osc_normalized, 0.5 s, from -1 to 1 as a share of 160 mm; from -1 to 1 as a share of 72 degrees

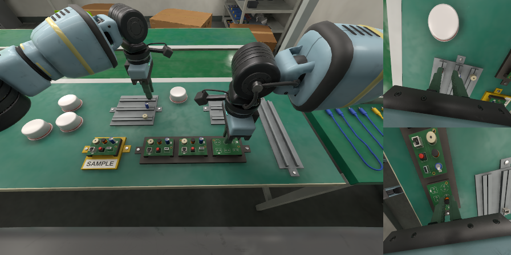R 447 -104 51, 0 0 -100, 100 1 0, 11. L 634 151 57, 0 -1 -100, -100 -3 0, 23. Base. Head 0 54. Camera 231 0 398, 58 0 -81, 0 -100 0

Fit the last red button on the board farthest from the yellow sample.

[-0.006, 0.003, -0.023, 0.000, 0.000, 0.000, 0.85, 0.076, 0.070, -0.076, 0.000, 0.000, 0.000, 0.57, 0.000, 0.000, 0.000, 0.000, 0.000]
